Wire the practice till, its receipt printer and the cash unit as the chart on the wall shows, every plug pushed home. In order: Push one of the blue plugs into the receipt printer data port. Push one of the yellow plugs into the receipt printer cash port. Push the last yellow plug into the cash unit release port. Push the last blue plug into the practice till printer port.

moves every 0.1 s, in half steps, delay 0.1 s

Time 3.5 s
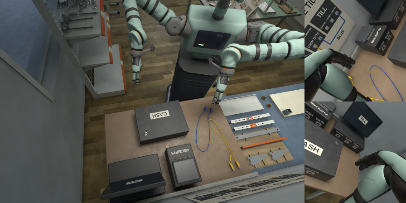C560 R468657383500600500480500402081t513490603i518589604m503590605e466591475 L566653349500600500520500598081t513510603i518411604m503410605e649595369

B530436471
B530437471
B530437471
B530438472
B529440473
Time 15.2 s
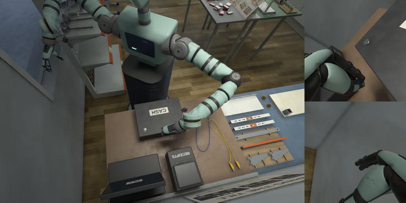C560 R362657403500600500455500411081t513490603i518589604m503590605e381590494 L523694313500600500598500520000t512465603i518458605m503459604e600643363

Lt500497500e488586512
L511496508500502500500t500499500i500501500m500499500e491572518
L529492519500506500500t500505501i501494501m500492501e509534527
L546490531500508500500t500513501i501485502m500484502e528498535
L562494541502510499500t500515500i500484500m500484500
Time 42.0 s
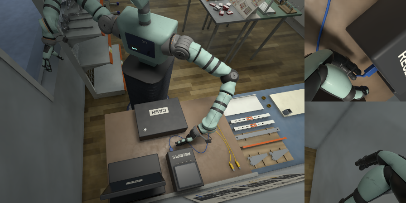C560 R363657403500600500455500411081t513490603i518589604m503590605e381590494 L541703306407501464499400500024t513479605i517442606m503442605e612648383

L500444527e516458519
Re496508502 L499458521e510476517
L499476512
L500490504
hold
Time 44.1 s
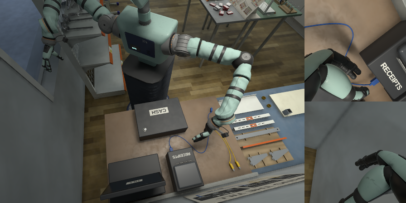C560 R362657403500600500455500411081t513490603i518589604m503590605e380591494 L562689301418542462458410491026t512480605i517441606m504441605e611623381

L554516478505496464500e470454461
L558518479505496464500e479480470
L559516480505496464500e495524480
L557518479506496462500e500548482
L557520479504494462500e498550481
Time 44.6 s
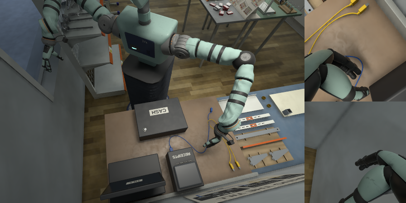C560 R362657403500600500455500411081t513490603i518589604m503590605e380591494 L580696294441571463428432484026t512480605i517441606m504441605e608623374

L555522480505494464500
L553524481505496464500
L552522479505496464500
L552524479504496462500
L552524479504496462500
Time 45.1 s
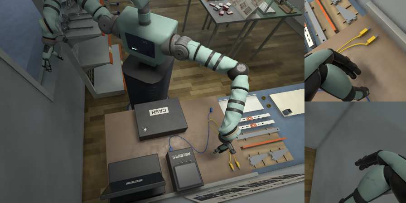C560 R363657403500600500455500411081t513490603i518589604m503590605e380591494 L595703288466587465412457479026t512480605i517441606m504441605e605635368

L552526479504496462500
L552526479504496462500
L548526479504496467500
L541524483501496471500
L532520489501498475500
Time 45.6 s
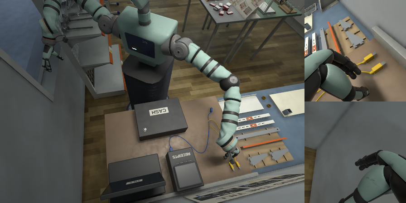C560 R363657403500600500455500411081t513490603i518589604m503590605e381591494 L611710282497595468404488474026t512480605i517441606m504441605e597647361

L525516492502498481500
L513510496501498488500
L502504499
hold
hold
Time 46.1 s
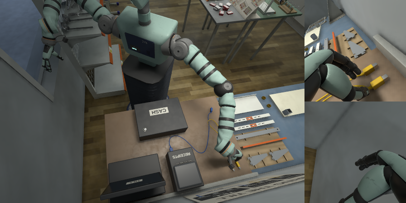C560 R363657403500600500455500411081t513490603i518589604m503590605e381591494 L616714280509595469404500472026t512480605i517441606m504441605e594651358

hold
hold
L503506492
L507514483
L507520477497500499500
L507526477
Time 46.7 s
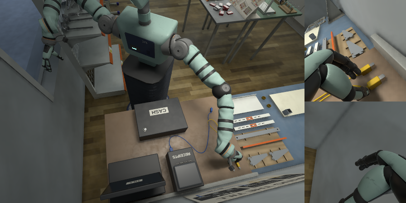C560 R363657403500600500455500411081t513490603i518589604m503590605e381591494 L617716277509595469404500472026t512480605i517441606m504441605e589654355

L506528484
L503528492
L500520500
L499510503
hold
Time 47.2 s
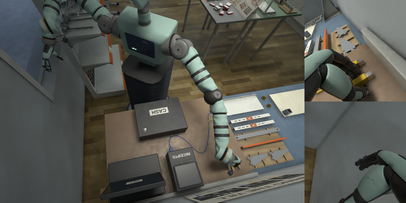C560 R363657403500600500455500411081t513490603i518589604m503590605e381591494 L618724274509594468404500473026t512480605i517441606m504441605e581659352

hold
L501498502t500496500i500504500m500503500
Lt500494500i500507500m500505500
Lm500505500
Lt500495500i500507500m500505500
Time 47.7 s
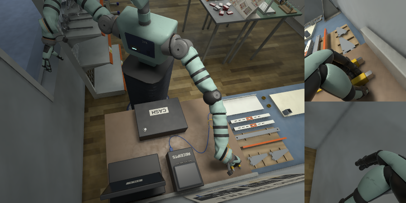C560 R362657403500600500455500411081t513490603i518589604m503590605e381591494 L618724274509594468404500473019t513476605i517446606m504444605e581659351

Lt500495500i500507500m500505500
Lt500495500i500507500m500505500
L499498503t500497500m500505500
Lt500500499i500502499m500505500
Lt500494499i500507498m500501500
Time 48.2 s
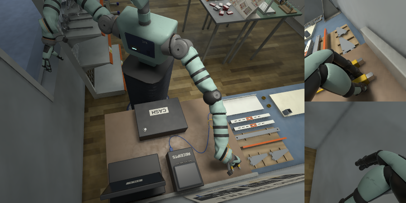C560 R362657403500600500455500411081t513490603i518589604m503590605e381591494 L618724274509594468404500473009t512473605i518452607m504450606e581659351

Lt501487496i500510496m500502498
Lt502481494i499513496m500503498
Lt502480493i499513495m500504498
hold
hold
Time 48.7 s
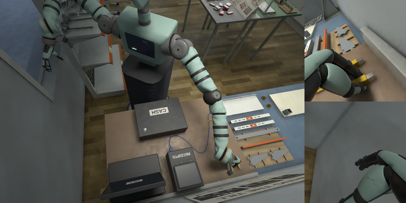C560 R362657403500600500455500411081t513490603i518589604m503590605e381591494 L617724274509594468404500473007t512472605i519453606m504451605e581659351

L501492502t503482493
L501486502
L499480503
L499474503
L500464504
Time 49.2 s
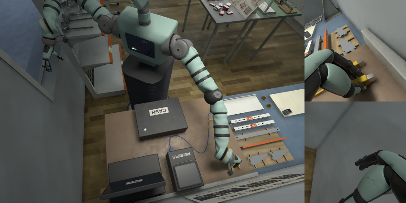C560 R363657403500600500455500411081t513490603i518589604m503590605e381591494 L618721274509594468404500473007t512472605i519454606m504451605e584657352

L496458506499498503500
L486458511499498512500
L472462520498496523500
L462468527497496530500
L457474530497496535500
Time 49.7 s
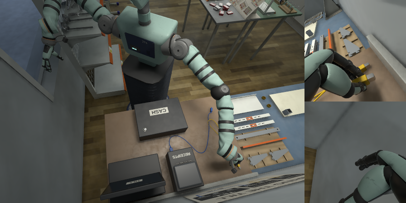C560 R363657403500600500455500411081t513490603i518589604m503590605e381591494 L613712277499594467405489470007t512472605i519454606m504450605e594650358

L453476531496496538500
L453478531495494540500
L454478533494494538500t504482494i497514494m500506497
L454480533494496538500
L453480531494496538500
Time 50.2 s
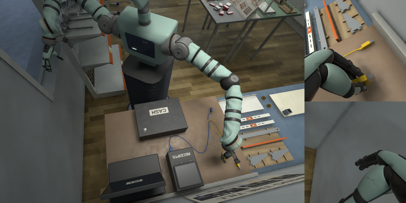C560 R363657403500600500455500411081t513490603i518589604m503590605e381591494 L599707285470587461416456468007t512472605i518453606m504451605e604641367

L453480531494496538500
L453482531491496537500i500513494m500503498
L453482531491494537500
L454482533490494538500e523482538
L454482533489496537500
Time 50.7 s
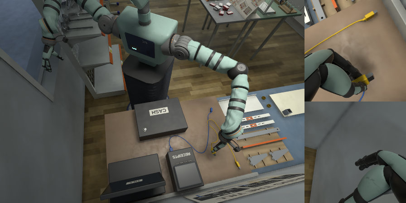C560 R363657403500600500455500411081t513490603i518589604m503590605e380591494 L584701294442566452441426469007t513472605i516452606m503452604e610633377

L454484533489496537500
L451486532489496537500
L453484531487496537500
L453484531486494536500
L453486531485494534500
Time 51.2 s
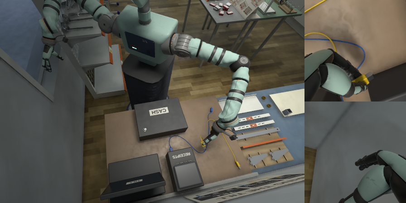C560 R362657403500600500455500411081t513490603i518589604m503590605e380591494 L571697301428541444467409476007t513471605i515452606m503452604e616637389

L453492531483496535500e509562551
L455514531485496534500t502482493m501503499e501582553
L458538527486496531500e490590545
L469554519489498523500e483584535
L482564513493498512500
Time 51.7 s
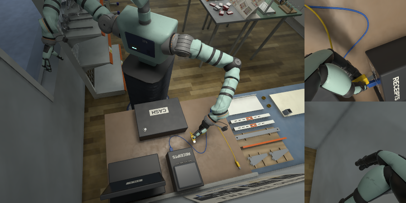C560 R363657403500600500455500411081t513490603i518589604m503590605e380591494 L558703309423509437498401488007t513471605i515452606m504451604e615658402

L488558508496498506500
L492542506498500505500
L496520506
hold
Lt501483494i501515495
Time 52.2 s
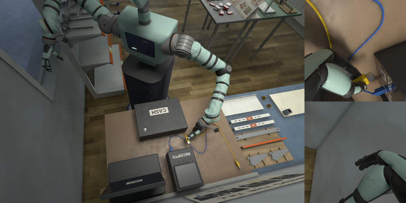C560 R362657403500600500455500411081t513490603i518589604m503590605e380591494 L556713310423505437502401490007t513471605i515452606m504451604e612667404

hold
L500498500
hold
hold
L489500492499504498500
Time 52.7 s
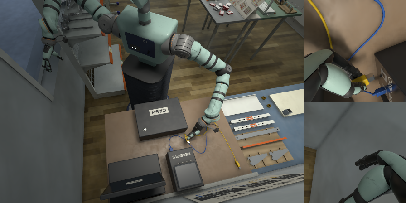C560 R362657403500600500455500411081t513490603i518589604m503590605e380591494 L556713310423505436502401490007t511471605i517453607m504451605e612667404

L476506483499510498500
L468510475501512497500
L469512473501512497500
L480510476501510497500
L491506486
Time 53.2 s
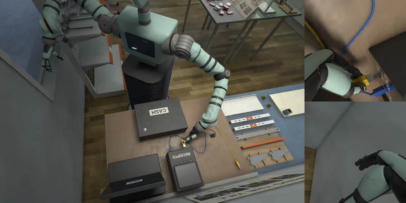C560 R362657403500600500455500411081t513490603i518589604m503590605e380591494 L549716304417506444499401490007t511471605i517453606m504450605e607670394

L497500495
L500498500
Lt504482494
hold
hold
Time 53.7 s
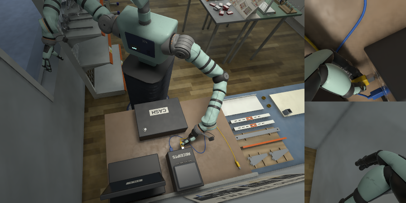C560 R363657403500600500455500411081t513490603i518589604m503590605e380591494 L549717303417507445499401490007t511471605i517453606m504450605e607671393

L501496497503500501500
L504496494504500503500
L504498494504500503500
L501498493
L501496493
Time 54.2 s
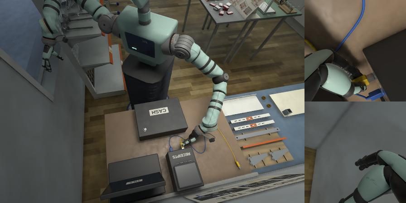C560 R362657403500600500455500411081t513490603i518589604m503590605e380591494 L549717301417507445500401487007t512471605i517453607m504450605e606671391

L503496496500498500500
L501496497
L501496497
hold
hold
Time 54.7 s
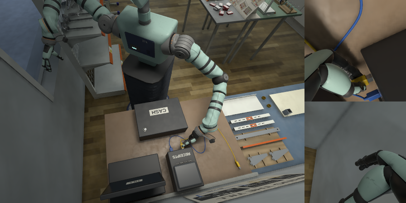C560 R362657403500600500455500411081t513490603i518589604m503590605e380591494 L549717301417507445500401487007t511471605i517453607m504450605e606671390

Lt505479491i500517492m499506498
L501494497t507470485i499523488m500509496
L503494496t507468483i500524487
L503496496503498501500i501525487
L504492489i499524487
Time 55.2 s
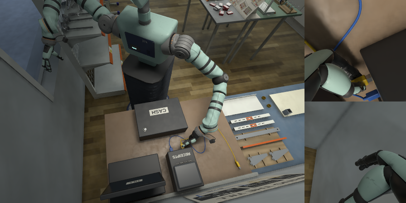C560 R362657403500600500455500411081t513490603i518589604m503590605e380591494 L549717300417507444500401486006t511470604i517453606m504451605e606671390

L503490483503496501500
L504492480
L505492478t508471485i498525487m500511496
L505494482
L505492487t506471485m500511495
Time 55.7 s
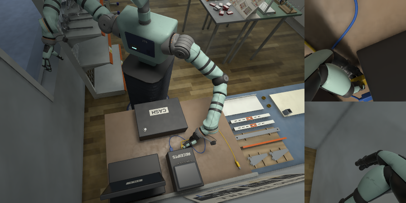C560 R362657403500600500455500411081t513490603i518589604m503590605e380591494 L550717298418508444501401484006t510469604i518452606m504449605e605670387

hold
hold
hold
L503492488498496501500
hold
L503492488
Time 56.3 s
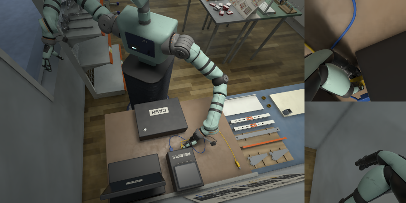C560 R362657403500600500455500411081t513490603i518589604m503590605e380591494 L550717297418509443501401484005t508468603i517452606m503449605e605670387

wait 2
L503496492496500500500
L501498497493502499500t506478490i499520491m500509496
L502498499t502492498i500507498m500503499
Lt499500500i500499500m500499500
Lt499500499i499498500m500498500
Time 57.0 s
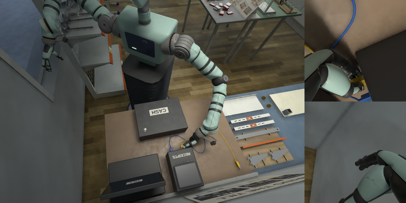C560 R362657403500600500455500411081t513490603i518589604m503590605e380591494 L550717297418507443501401486007t508470604i518451607m503449605e605671388

Lt500501499i499498500m500497500
Li500497500m500497500
Lt502505500i500493499m500495500
Lt504508501i501489499m500494500
Lt504507501i501489499m500497500
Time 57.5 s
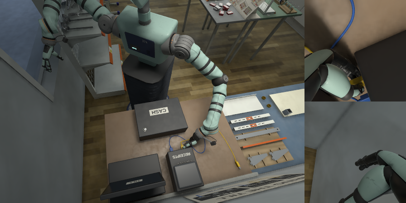C560 R362657403500600500455500411081t513490603i518589604m503590605e380591494 L550717297418507443501401486019t509475604i517445606m503443605e605671388

Lt503504501i501495499
L502496504i500501500m500501500
L510496511t501500500
L519494522t501500500
L528486535i500502500
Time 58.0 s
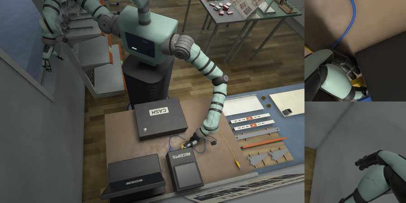C560 R362657403500600500455500411081t513490603i518589604m503590605e380591494 L552716299418507443500401487024t512479604i517441605m503442605e606670390

L530476543
L520452546e528470544
L508428545
L502422541
L498428537
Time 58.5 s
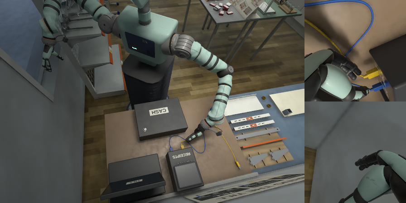C560 R363657403500600500455500411081t513490603i518589604m503590605e380591494 L557705310418508443500401487024t512479604i517443605m503442605e615659401

L498442528
L499456521
L499474512
hold
hold
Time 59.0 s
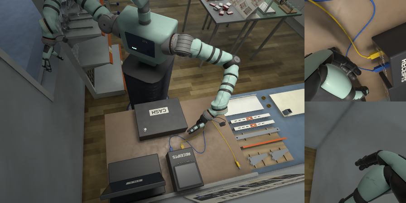C560 R362657403500600500455500411081t513490603i518589604m503590605e380591494 L556693315418507443500401486024t512479604i517443605m503442605e618652405

hold
R519500489500498500500t500502501i500498501m500497500 L513500496502500495500t500501500i500498500m500499500
R540502472500496500500t500505501i500495501m500495500 L526502490506502486500
R556504460500494500500m500495500 L537504484507502479500
R566504453t500506500i500495500m500495500e415658457 L544506481509502473500
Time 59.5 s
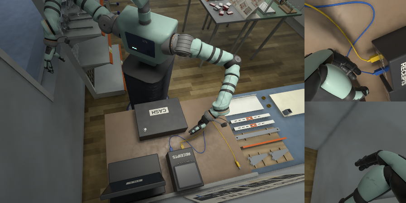C560 R370658397500600500458500409079t513494604i518584605m503585605e373600491 L562695313419517444491402483026t512480604i517441605m503441605e618647402

R572502447499496498500t500506500i500495500m500495500 L548508479511502468500
R578502440498492501500t500505500i500495500m500495500 L550508476510504466500
R585504437499492503500t500506500i500495500m500495500 L554508474510504466500
R589504440501492502500t500506500i500495500m500495500 L555510476510502466500
R589502440500492500500t500506500i500495500m500495500 L554510478510502466500e486466458
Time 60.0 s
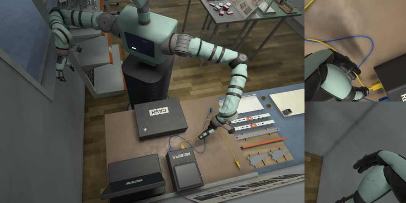C560 R389660382500600500462500407064t513501604i518577605m503579605e360632463 L574699307425544450464410475026t512480604i517441605m503441605e616634390

R585502441499492498500t500506500i500495500m500495500 L554510478509502467500
R583504442500492500500t500505500i500495500m500495500 L551508478508502465500
R581506443498492501500t500505500i500495500m500495500e532522391 L551508478508504465500
R581506443497492499500t500505500i500495500m500495500e540522399 L551508478508504465500
R583504442499492498500t500505500i500495500m500495500e547514404 L551508478508502465500
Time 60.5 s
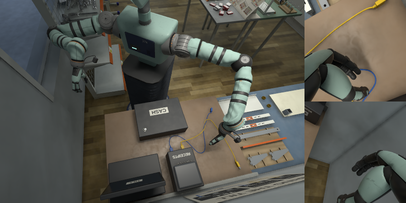C560 R413662364499600501469500405049t513509604i518570605m504571605e367637431 L590703300442569457437429470026t512480604i517441605m503441605e611629379

R582504440499492498500t500504500i500495500m500495500e554510410 L551508478507502463500
R581504443497494499500t500504500i500495500m500495500e559510419 L550510478505502464500
R581504443497494499500t500504500i500495500m500495500e562512426 L548510479505502464500
R580504444497492499500t500504500i500495500m500495500e566512430 L547510477505504464500
R571504448499492498500t500504500i500495500m500495500 L547512477505504464500
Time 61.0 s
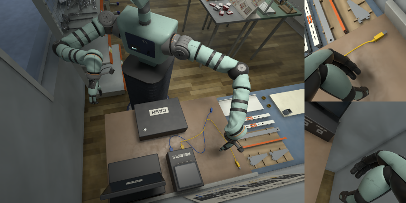C560 R438664345499600500476500403034t513516604i518562605m504563605e384639408 L607708292470588464415458469026t512480604i517441605m503441605e607637372

R561504455499494498500t500504500i500495500m500495500 L545512478503502465500
R546502467t500504500i500495500m500495500 L545512478502502463500
R533500477496498497500t500504500i500495500m500495500 L546514480502504463500
R517500490t500504500i500495500m500495500 L541512483500504469500
R502498499499498498500t500504500i500495500m500495500 L532510484500502473500
